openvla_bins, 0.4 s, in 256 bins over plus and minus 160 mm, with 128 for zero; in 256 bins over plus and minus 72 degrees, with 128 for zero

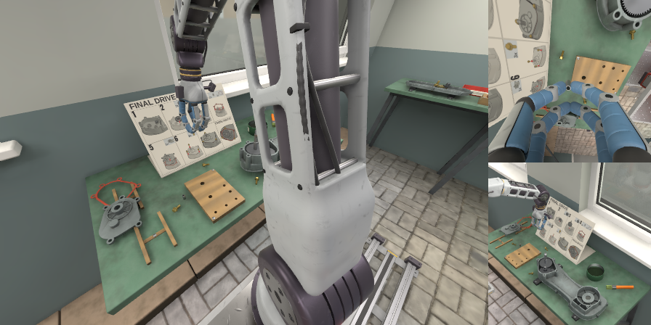R -168 -120 574, -9 82 56, 78 40 -47, 4, tips 19 -12 146, 18 8 147, -18 6 146, -18 -4 146. Base. Head -39 40. Camera 490, 0 -77 -64

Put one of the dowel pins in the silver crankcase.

206 112 147 128 133 133 1 128 128 128 128 128 128 128 128 128 128 128 128 128 128 128 128 128
